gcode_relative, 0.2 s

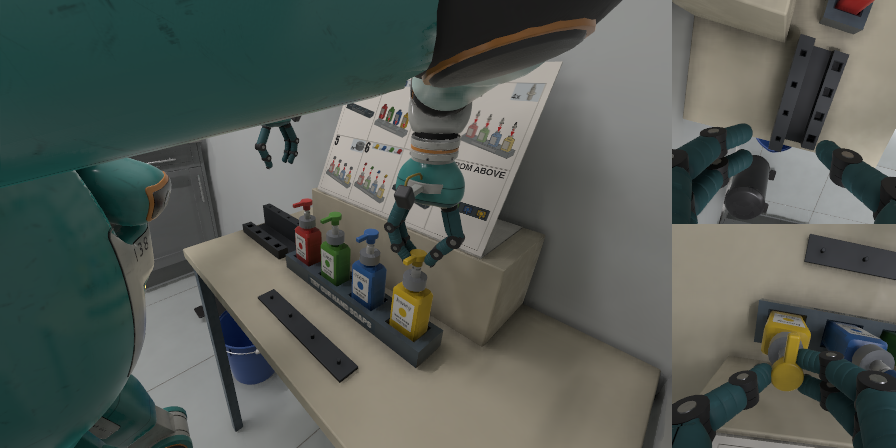R 510 -202 180, 3 2 -100, -42 91 1, 16, tips 0 -17 145, 12 16 146, -12 17 147. L 463 289 218, 0 -1 -100, -91 -42 0, 50, tips 0 34 145, 12 -33 146, -12 -33 147. Base. Camera 205 -490 427, 43 78 -44, 87 -48 0

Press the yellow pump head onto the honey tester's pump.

T1 G91 G1 X-0.2 Y0.1 Z-0.7 A-0.1 B0.4 C-0.3 S19.5
T1 M100 (thumb) 0.0 -1.2 0.1
T1 M100 (index) 0.0 4.3 0.3
T1 M100 (middle) 0.0 4.6 0.4
T2 G91 G1 X0.0 Y0.0 Z0.0 A0.0 B0.0 C0.0 S50.5
